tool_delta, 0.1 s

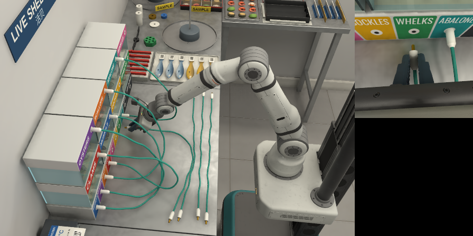R -183 1142 1013, -63 76 13, 8 -11 99, 12. Base. Camera 1181, 1 73 68, 100 -1 0

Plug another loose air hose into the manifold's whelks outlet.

R513502507500500500488 B500500500
